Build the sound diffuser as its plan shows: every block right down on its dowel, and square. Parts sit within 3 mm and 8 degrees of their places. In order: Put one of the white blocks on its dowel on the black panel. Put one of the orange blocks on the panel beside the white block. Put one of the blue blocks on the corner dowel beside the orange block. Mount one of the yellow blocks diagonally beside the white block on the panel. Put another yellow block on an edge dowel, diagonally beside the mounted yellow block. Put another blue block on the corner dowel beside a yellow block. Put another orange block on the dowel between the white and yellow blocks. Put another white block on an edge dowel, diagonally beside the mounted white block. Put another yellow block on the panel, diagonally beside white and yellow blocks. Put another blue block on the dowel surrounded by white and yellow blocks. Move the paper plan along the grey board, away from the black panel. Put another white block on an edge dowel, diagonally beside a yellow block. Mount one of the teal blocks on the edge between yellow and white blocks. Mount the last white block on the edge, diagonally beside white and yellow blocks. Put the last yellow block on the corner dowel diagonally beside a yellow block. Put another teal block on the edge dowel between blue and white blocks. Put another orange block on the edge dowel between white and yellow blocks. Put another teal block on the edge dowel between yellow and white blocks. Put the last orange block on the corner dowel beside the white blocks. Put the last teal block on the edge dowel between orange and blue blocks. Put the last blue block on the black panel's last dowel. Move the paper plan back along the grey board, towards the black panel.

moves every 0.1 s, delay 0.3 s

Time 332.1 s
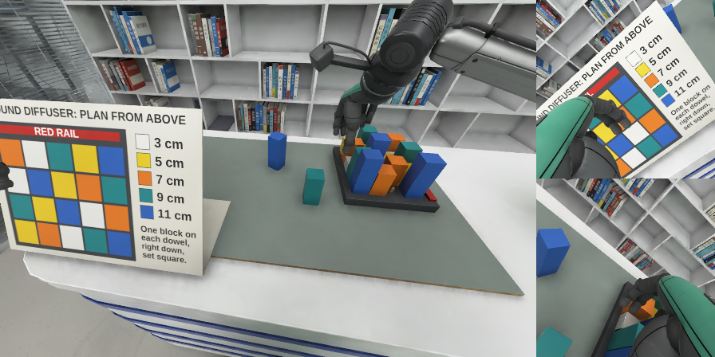C541 R536557341500600500512500599062t515508624i524585625m507586626r490540566l479539559e602527270 L421535280500600500480500402062t515492624i524414625m506414625r490460566l479461560e371540206 E500522

R491522495
R497512498
R499505499
hold
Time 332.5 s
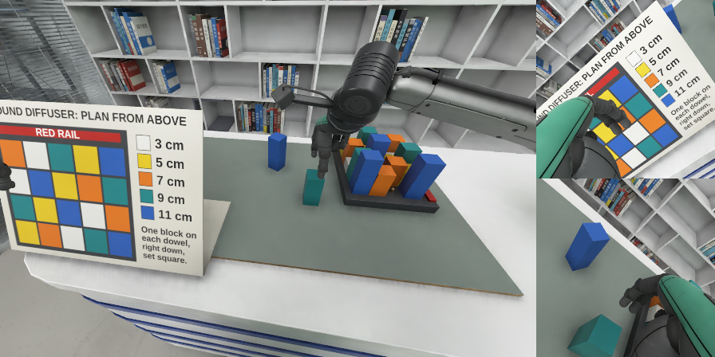C541 R529566337500600500513500599062t515508624i524585625m507586626r490540566l479539559e600531272 L421535279500600500480500402062t515492624i524414625m506414625r490460566l479461560e371540206 E500522

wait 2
R500505499t500503500i499497500m500497500
R500511499500501500500t500509500i499491500m500491500
R500515499t500512500i500488500m500488500
R500513500t500511500i500489500m500488500
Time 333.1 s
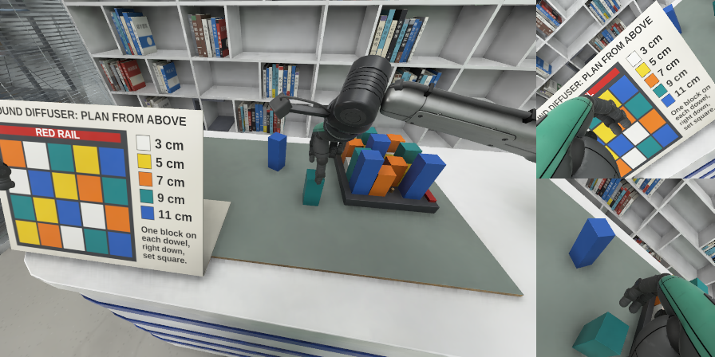C541 R529568337500600500512500599062t515508624i524585625m507586626r490540566l479539559e600532272 L421535279500600500480500402062t515492624i524414625m506414625r490460566l479461560e371540206 E500522

R500507500t500509500i500495500m500494500
R500502500t500503500i500496500m500496500
Rt500505499m500496499
R500499499t502521494i499488497m499488495r500500497l500500498
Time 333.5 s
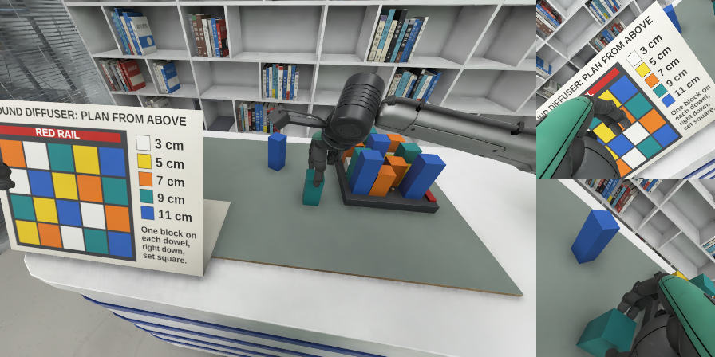C541 R529573337500600500513500599038t515519625i524573625m507573626r490540566l479539559e600534272 L421535279500600500480500402062t515492624i524414625m506414625r490460566l479461560e371540206 E500522

R500492500t503535488i498482495m499482493e501493500
R501481500t503532490i498484496m499484494l501500497
R502466500t502530491i498483496m499484495r500500497
R504454500t502527492i498485496m499485495l501501497
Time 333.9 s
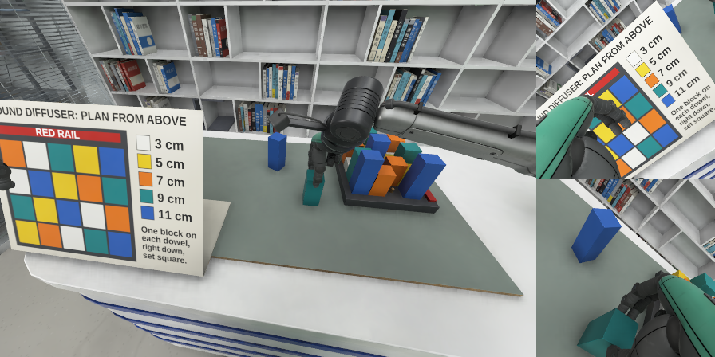C541 R529572337500600500513500599034t516521624i524571625m506571625r490540564l479539558e600533272 L421535279500600500480500402062t515492624i524414625m506414625r490460566l479461560e371540206 E500522

R509448500t501523493i499487497m500488496r500500497
R514447500t501518496i499490498m500491498r500500497l500500498e502478495
R521450501t501515497i499492498m500492498l500500498
R528453501t501512498i499494499m500494499r499501497l500500498
